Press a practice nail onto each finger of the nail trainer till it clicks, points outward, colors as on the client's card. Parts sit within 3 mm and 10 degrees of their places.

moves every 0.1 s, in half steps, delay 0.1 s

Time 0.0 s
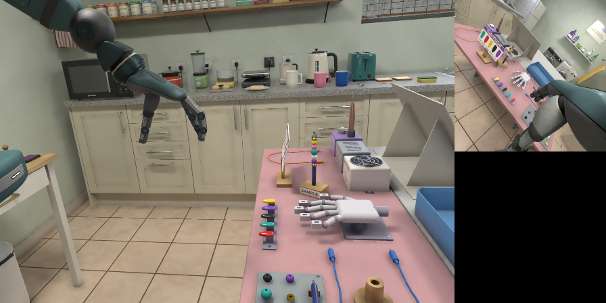C520 R470547408500600499600500505096t515488623i521606624m504606625e365450400

hold
Rm500498500
Ri498500500m500481499
Ri496500500m500456485
Ri495500500m501445462
Rm502459456
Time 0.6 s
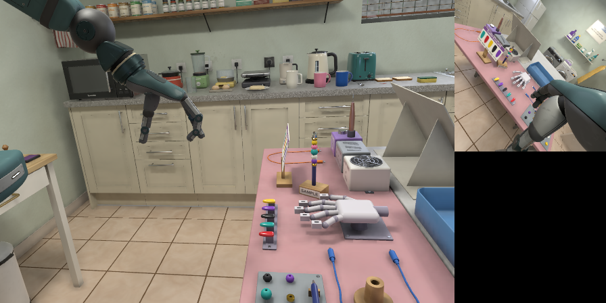C520 R470547408500600499600500505086t515488623i518605624m504573617e365450400

Ri498500500
Rm501496487
Rm501499493
Rt500501500i499499500m500500495
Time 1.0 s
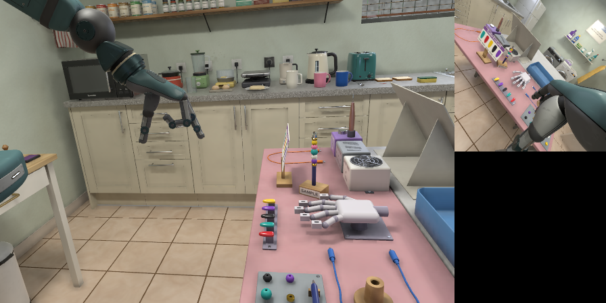C520 R470547408500600499600500505072t515488623i516605624m506544579e365450400

R501500491497500499500t500511501i499489501
R504500477497500497500t500514501
R504500455492500497500t500515501i500486501
R505502436490500495500t500513500i500487500
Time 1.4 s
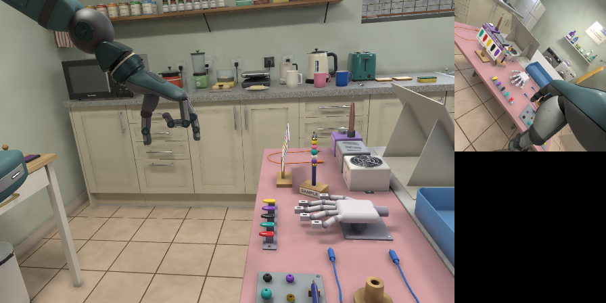C520 R471547405501600498600499505055t515499624i515595625m506544574e365450400

R507504418484500493500t500513500i501487500
R506504403482498492500t500513500i500489500
R501506397480498493500t500512500i500488500
R495506393479500495500t500510500i500488500
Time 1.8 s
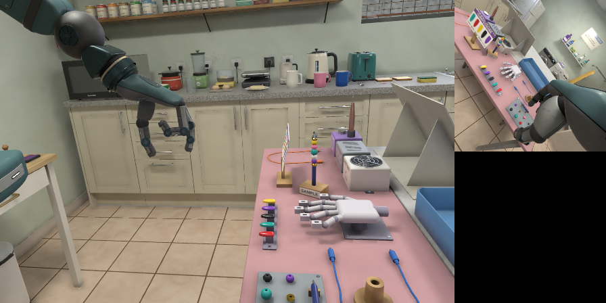C520 R472547388506599487600495506032t515515624i515579625m506544574e366450398

R490508390479500495500t500509500i500493500
R488508391477500496500t500503500i500495500
R483510391477502496500t500503500i500497500
R479510390477502496500t500501500
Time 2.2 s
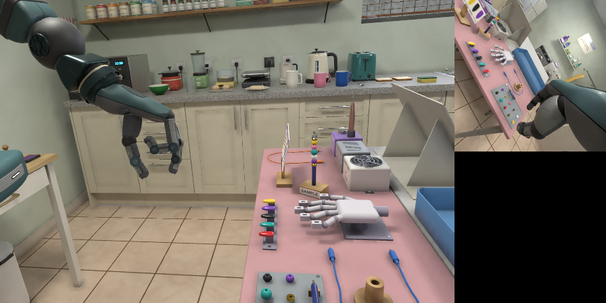C520 R470549366509596472600493507018t515524625i515570625m506544574e367450394

R473510390476502499500t500506499i500494499m500500499
R467510393474502499500t500503499i500497499m501500500
R463512394475502501500t500507498i500493498m500500498
R460512396475502503500t500499501i500502501m500500501
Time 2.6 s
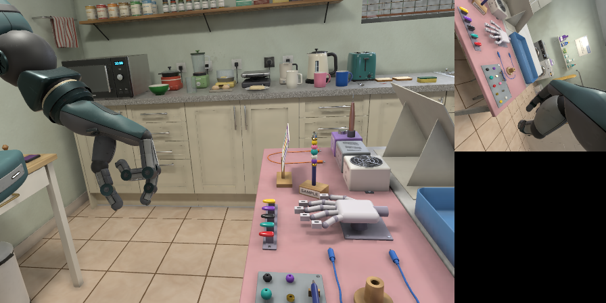C520 R465551344510590457599492507011t515528624i516565625m506543574e367450391

R457510401477504502500t500498501
R458510413479504502500
R464508430482502503500
R471508447486502503500
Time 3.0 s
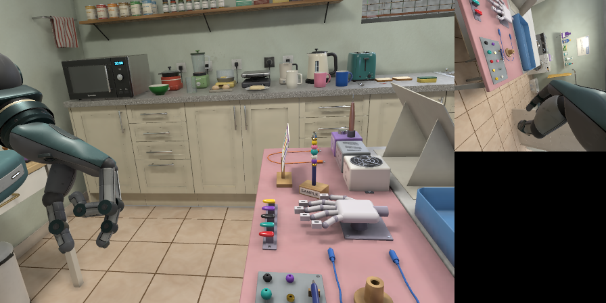C520 R457553325507582443600495505013t515527624i516567626m506543574e368451387

R481504467
R490502485496502501500
R498498494498500501500
hold
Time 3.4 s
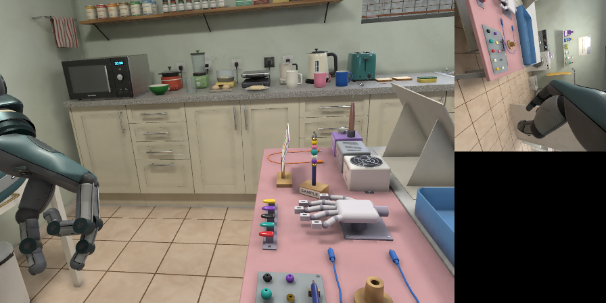C520 R454553320506579439600496505014t515527624i516567626m506543574e368451385

hold
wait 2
B503500504
B508500511
B515500520
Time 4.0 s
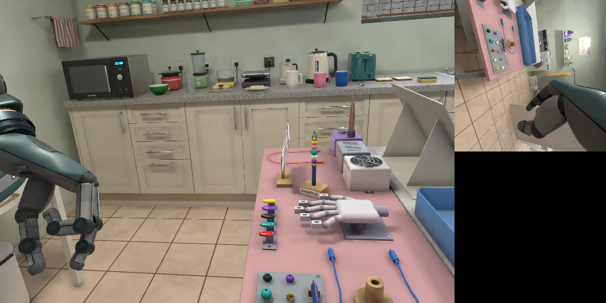C520 R454553320506579439600497505014t515527624i516567626m506543574e369451385

R503502503 B521501528
B526501536
B531501543
B536502548
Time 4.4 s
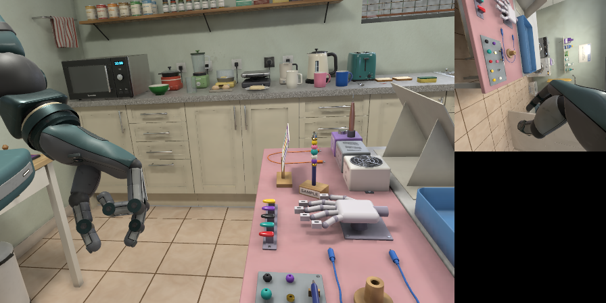C520 R468553330511579440599496513014t515527624i516567626m506543574e377451388

B541502556
R502500502 B546503561
B550503567
B554504572
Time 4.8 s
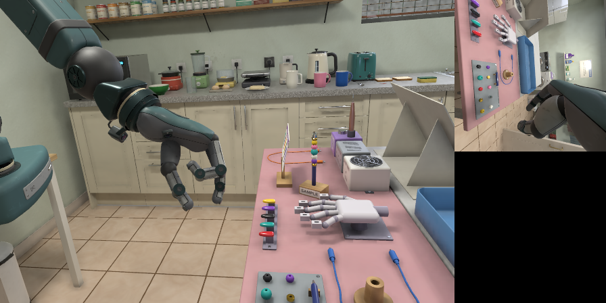C520 R493553354520579442596496528014t515527624i516567626m506543574e395451397

R500500502 B557504576
B559504579
R500500502500500500500 B561505582
B563505586
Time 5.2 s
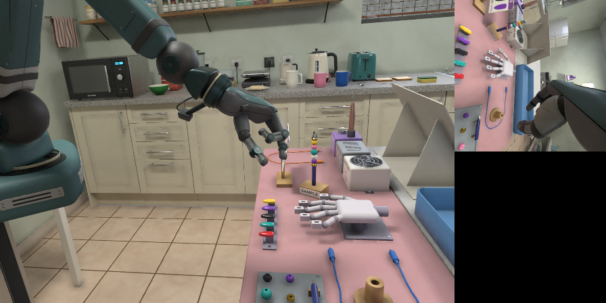C520 R522553393532579448588496548014t515527624i516567626m506543574e416451414

B565506587
B565506587
R499500502 B565506587
B565505585
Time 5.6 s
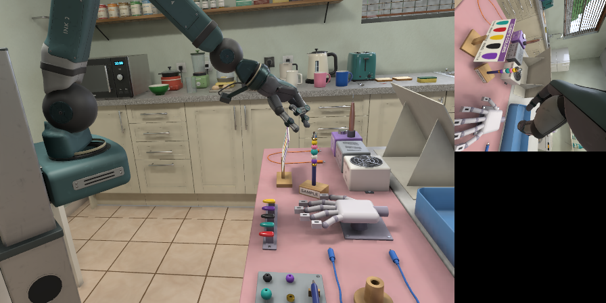C520 R543553445544579458573497568014t515527624i516567626m506543574e436451439

B564505585
B563505584
B560505582
B557505577
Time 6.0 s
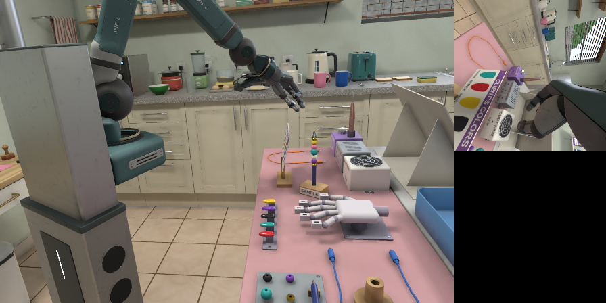C520 R551553500553579470554497584014t515527624i516567626m506543574e449452468

B554505573
B551504567
B548504561
R499498499 B543503557
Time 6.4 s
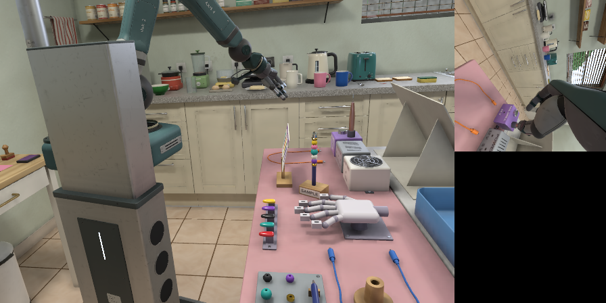C520 R547553548558579482534497594014t515527624i516567626m506543574e454451494

R499498499 B538503550
B533502542
B528502535
R500500500 B523502527
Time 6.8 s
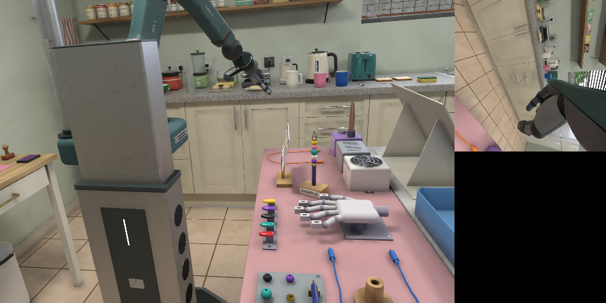C520 R537553581560579491519497598014t515527624i516567626m506543574e453451514

B517501519
R501498497 B511501511
hold
B498501503
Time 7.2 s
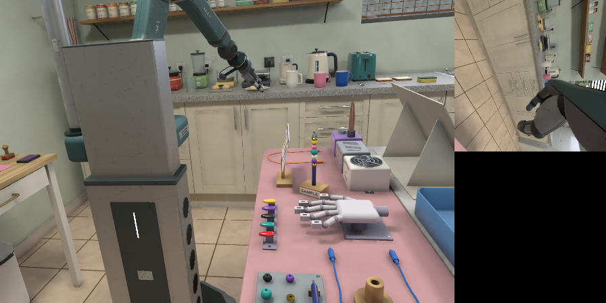C520 R532553596561579495513497599014t515527624i516567626m506543574e453451523

B492501502
B486501504
B480501506
B473501507
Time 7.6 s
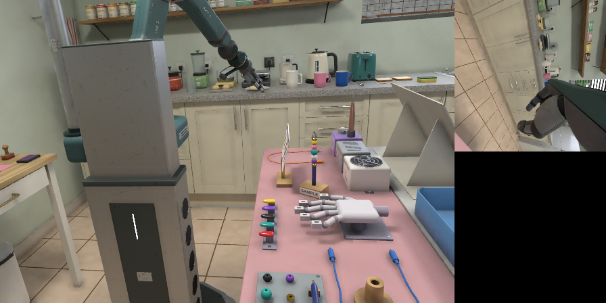C520 R533553592561579494514497599014t515527624i516567626m506543574e452451520

B466500509
R501500497 B460500510
B455500510
B451499508
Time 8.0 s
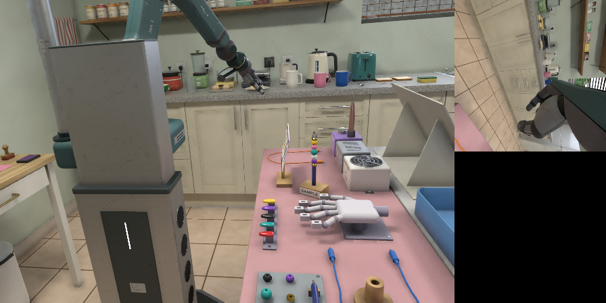C520 R531553579561579494514497599014t515527624i516567626m506543574e451451507

B446499509
B440499508
B436499506
B433498506
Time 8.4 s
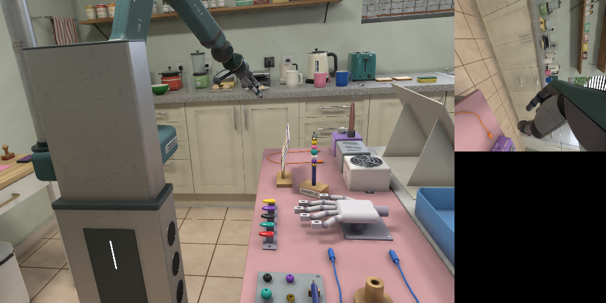C520 R528553558561579494514497599014t515527624i516567626m506543574e448451486

B430498505
B427498503
B424498500
B423498500
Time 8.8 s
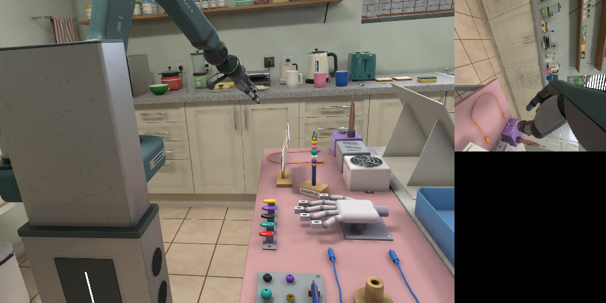C520 R523553530561579495513497599014t515527624i516567626m506543574e443451458

B422499499
B422499498
B422499498
B423499498
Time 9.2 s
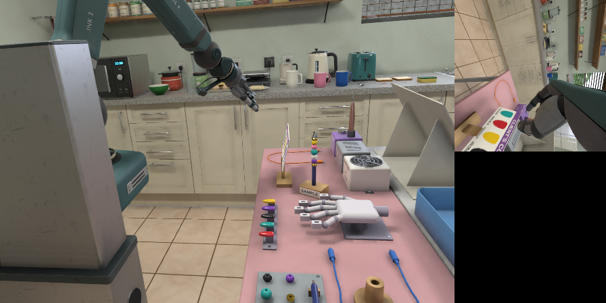C520 R519553499561579495513497599014t515527624i516567626m506543574e439451426

B424499497
B426499497
B428499498
B432500498
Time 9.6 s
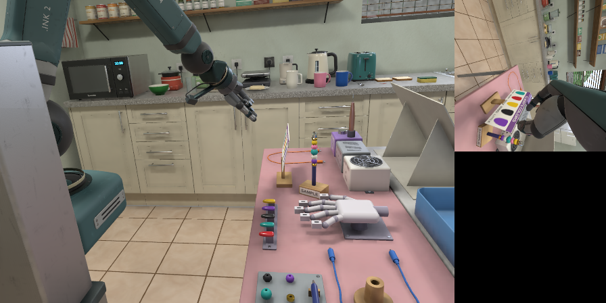C520 R515553468561579495513497599014t515527624i516567626m506543574e435451395

B435500498
B439500498
B443500500
B447500499
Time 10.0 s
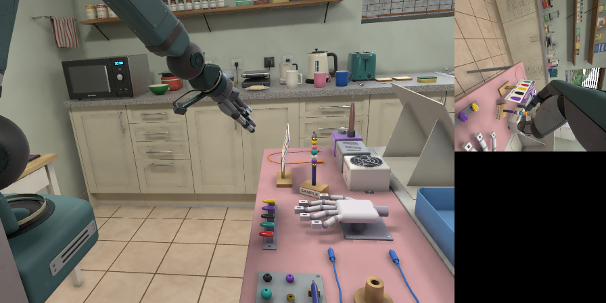C520 R512553441561579495513497599014t515527624i516567626m506543574e432451368

B453500500
B458500500
B464500500
B470500500
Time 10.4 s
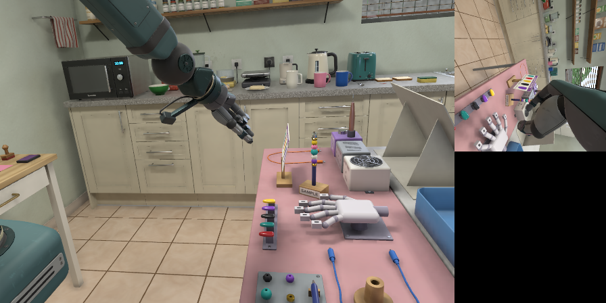C520 R509553421561579495513496599014t515527624i516567626m506543574e430451348

B477500500
B483500500
B490500500
hold
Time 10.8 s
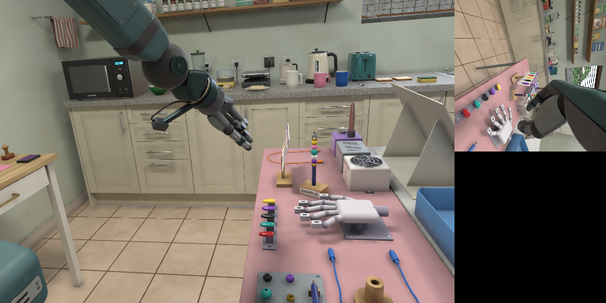C520 R508553410561579495513496599014t515527624i516567626m506543574e428451338

hold
hold
hold
R500502500 B500500500
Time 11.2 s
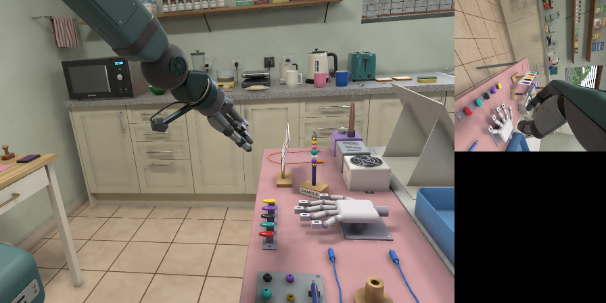C520 R508553410561579495513497599014t515527624i516567626m506543574e428451337

R503516505
R509532511
R517558516
R523580521501502502500
